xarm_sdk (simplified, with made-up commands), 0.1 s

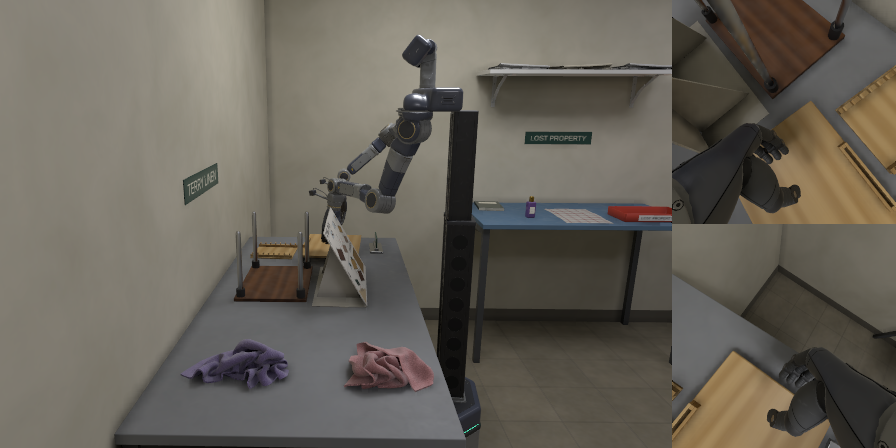R 454 -398 903, 10 62 -78, 13 -78 -61, 46, tips 15 16 125, 21 77 126, 4 78 126, -12 79 121, -27 80 109. L 443 -109 913, 15 -61 -78, -7 -79 61, 46, tips 15 -16 124, 21 -78 126, 4 -77 125, -12 -78 122, -28 -80 109. Base. Camera 115 2040 1508, 13 -96 -24, -99 -13 0
right.set_servo_cartesian([453.6, -397.9, 902.8, -141.7, -8.9, 2.3])
right.set_gripper_position(411)
right.move_thumb(15.1, 16.2, 124.8)
right.move_index(21.4, 77.2, 125.8)
right.move_middle(4.3, 78.2, 125.7)
right.move_ring(-12.2, 78.6, 121.4)
right.move_little(-27.1, 80.1, 109.3)
left.set_servo_cartesian([443.0, -108.5, 912.8, 142.0, -9.0, 2.2])
left.set_gripper_position(410)
left.move_thumb(14.9, -16.4, 124.5)
left.move_index(20.9, -78.1, 125.7)
left.move_middle(4.1, -77.4, 125.4)
left.move_ring(-12.4, -78.0, 121.7)
left.move_little(-27.5, -79.8, 109.1)
base.move(0.0, 0.0, 0.0)

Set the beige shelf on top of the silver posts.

right.set_servo_cartesian([453.9, -397.3, 894.8, -141.7, -8.9, 2.3])
right.move_thumb(15.1, 16.0, 124.8)
right.move_index(21.4, 77.3, 125.8)
right.move_ring(-12.2, 78.7, 121.4)
right.move_little(-27.1, 80.2, 109.3)
left.set_servo_cartesian([443.1, -108.7, 912.9, 141.9, -9.2, 2.1])
left.set_gripper_position(411)
left.move_thumb(15.1, -16.3, 124.5)
left.move_middle(4.1, -77.5, 125.3)
left.move_ring(-12.4, -78.2, 121.7)
left.move_little(-27.5, -79.9, 109.1)
base.move(-0.1, 0.0, 0.0)
